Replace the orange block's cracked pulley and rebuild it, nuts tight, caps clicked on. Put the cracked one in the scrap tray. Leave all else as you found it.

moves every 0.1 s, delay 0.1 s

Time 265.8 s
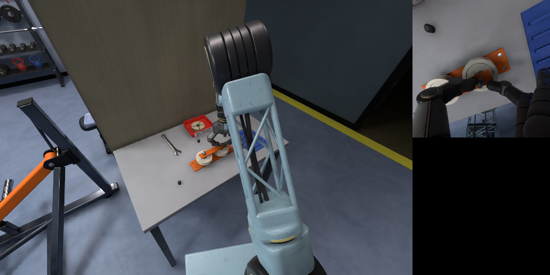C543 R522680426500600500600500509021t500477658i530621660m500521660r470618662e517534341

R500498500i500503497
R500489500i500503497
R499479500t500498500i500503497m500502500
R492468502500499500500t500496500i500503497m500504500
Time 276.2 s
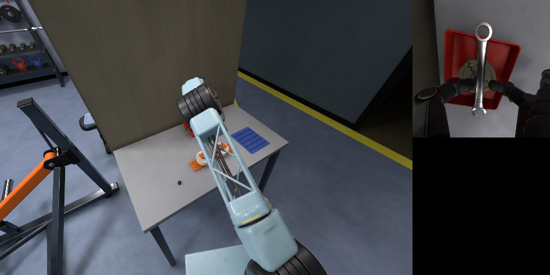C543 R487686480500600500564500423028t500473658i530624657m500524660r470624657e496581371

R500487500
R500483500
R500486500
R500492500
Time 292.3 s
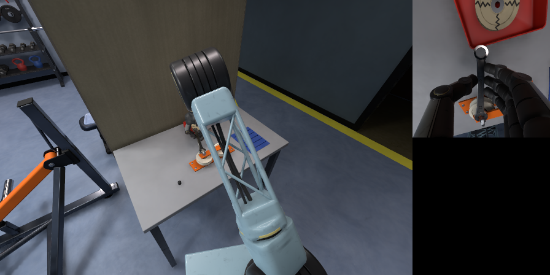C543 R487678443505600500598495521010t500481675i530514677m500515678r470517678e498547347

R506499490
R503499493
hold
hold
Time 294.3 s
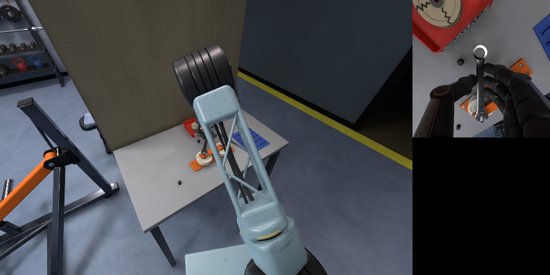C543 R501678441505600498598495482011t500480676i530512677m500514678r470516678e500545346

R508499498500506499500
R510499498500508500500
R511500497500508500500
R511500497500507499500
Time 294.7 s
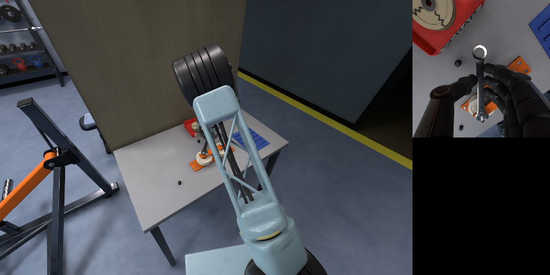C543 R503678440505600497597495475011t500480676i530512677m500514678r470517678e500545346

R510500497500507499500
R510499497500508500500
R511499497500507500500
R509499497500505499500
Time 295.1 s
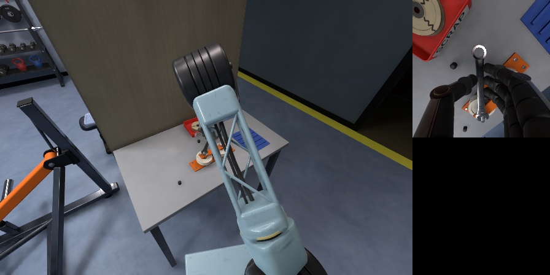C543 R506678440504600497594496465011t500480676i530511677m500514678r470517678e501545346

hold
Rt500533483i500487493m500484492
R508500498
Ri500488494
hold
R506500498t500535482i500490496m500486494
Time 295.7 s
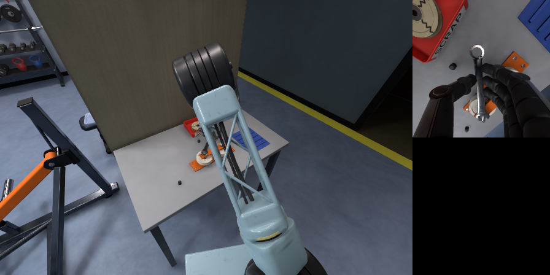C543 R506678439504600498593495463011t500478677i530509675m500512677r470516677e501544346

R503500500499497499500
R499500502499493499500
R497500506499492500500
R496499511500495500500i500487494m500484493
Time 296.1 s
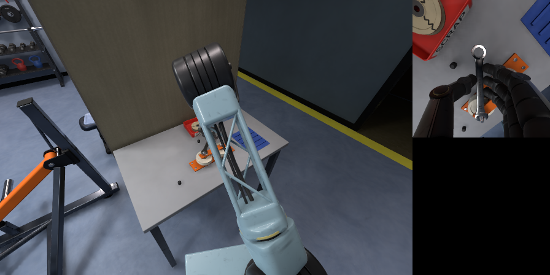C543 R505678440505600497595494469011t500479676i530511676m500513678r470516677e500545346

R498495518
R499489521500499500500i500484493m500483492
R498478518500499500500
R493471511500497500500t500532484m500482492
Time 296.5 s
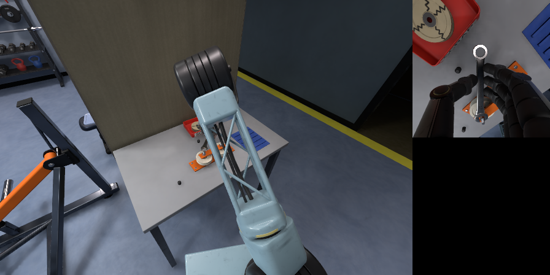C543 R504676446505600497596494472011t500480676i530512677m500514678r470516677e501547349

R473480506502489501500
R453496502502481501500
R439509501503477501500
R437512500503476501500
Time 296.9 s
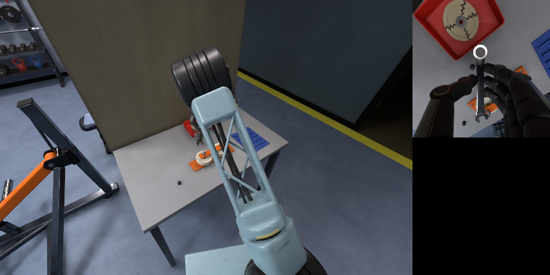C543 R491670449505600500599495490010t500481676i530512677m500514678r470516678e499547347

R438513501503476502500
R438514501502475503500
R438514501502475503500t500531484i500483492
R439514500502476503500
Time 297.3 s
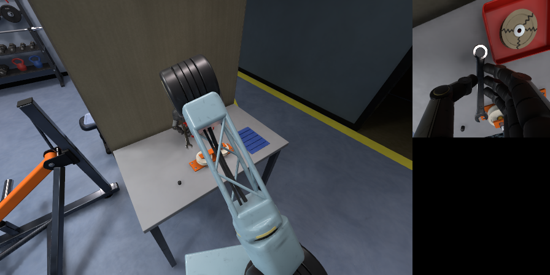C543 R465676449501600505597498524010t500481676i530512677m500514678r470516678e492551347

R442515501502477503500
R448518501502480503500
R467521501502487502500
R485522500501494502500
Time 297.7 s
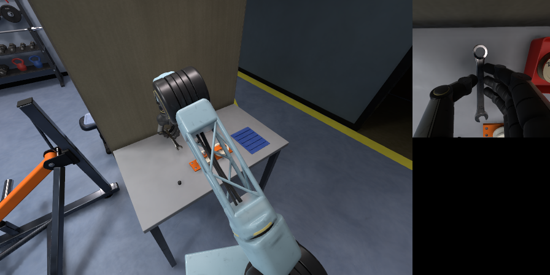C543 R442682449496600507585499552010t500481676i530512677m500514678r470516678e486559350

R498520500
R501516500
R500509499
R500503499500500500500
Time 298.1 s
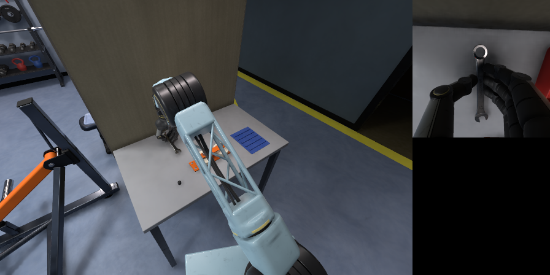C543 R440690449495600507584500555010t500481676i530512677m500514678r470516678e484563352

hold
R501499500
Rt500531485i500482491m500481491
hold
Rt500524490i500486494m500485494r500488496
Rt500508497i500495498m500495498r500496498
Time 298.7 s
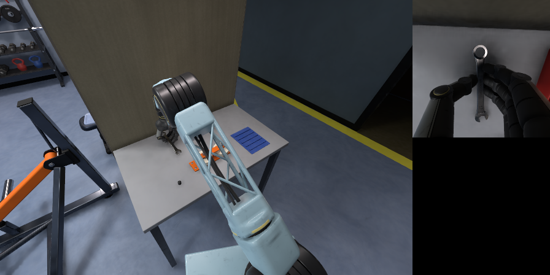C543 R440691449495600508584500555010t500480676i530512677m500514678r470516678e484564353

Rt500499500i500501500m500501500r500500499
Rr500501500
Ri500501500m500501500
Rt500500499i500501500m500501500r500501500
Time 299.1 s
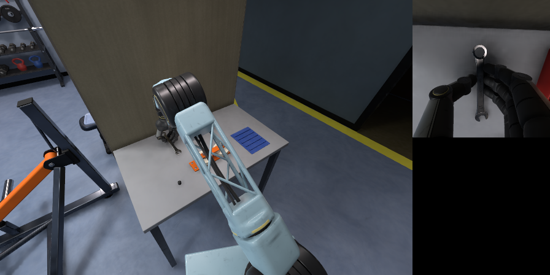C543 R440691449495600507584500555015t500478676i530513677m500516678r470518678e484564353

Rt500497500i500506501m500505500r500503500
Rt500496500i500508501m500507500r500504500
Rt500497500i500507501
Ri500505500
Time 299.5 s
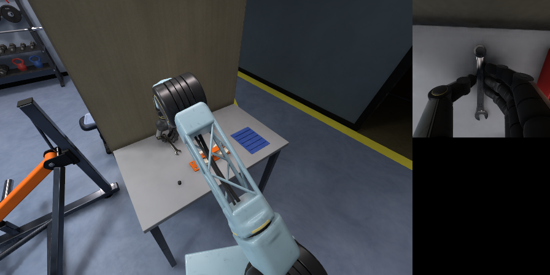C543 R440690449495600507584500555019t500477676i530518678m500519678r470520678e484564353

Rr500501500
hold
hold
R502490498499500499500
R504480495497500498500
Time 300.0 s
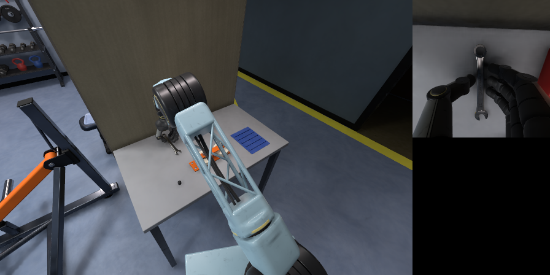C543 R440690449495600507584500555024t500475676i530522678m500523678r470522678e484564353

R506476491495500497500
R507481488494500496500
R505490492
R502496497498500499500
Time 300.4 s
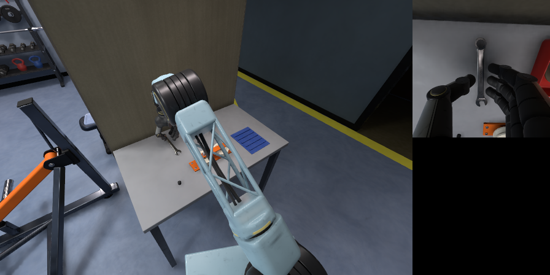C543 R443683446499600502584500555024t500475676i530522678m500523678r470522678e485561351

hold
hold
Ri500501501r500501501
Rt500490504i500515505m500509503r500514504
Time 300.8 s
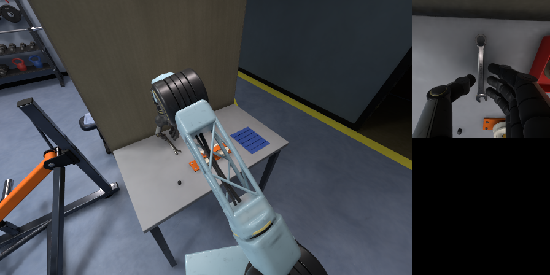C543 R443682445500600500584500555024t500475676i530522678m500523678r470522678e485560351

R501500500t500468508i500550505m500531506r500547505
Rt500446504i500581491m500553503r500577493
Rt500442497i500583476m500557497r500584478
Rm500541493r500560475
